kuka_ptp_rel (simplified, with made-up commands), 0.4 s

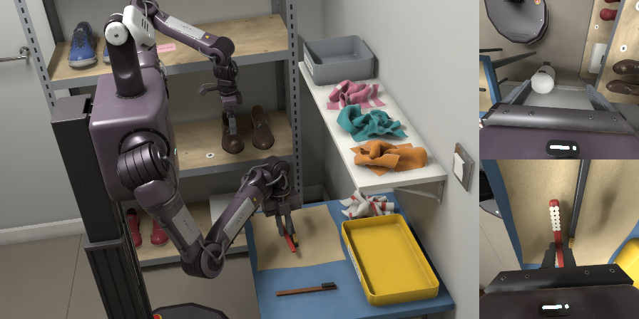R joints 18 10 -51 99 26 -113 104, 422 -53 46, 4 -21 -98, 99 14 1, 13. L joints 7 114 -21 129 -65 10 125, 320 400 181, 0 0 -100, 0 100 0, 110. Torso joints 763. Base. Camera 240 -1318 1207, 4 82 -57, 99 -12 -9

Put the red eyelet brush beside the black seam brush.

R: PTP_REL {A1 2.74, A2 -5.87, A3 -3.04, A4 -7.52, A5 2.86, A6 0.16, A7 8.00}
R: GRIP(9.9)
L: PTP_REL {A1 0.03, A2 0.02, A3 0.08, A4 0.15, A5 -0.06, A6 -0.02, A7 0.16}
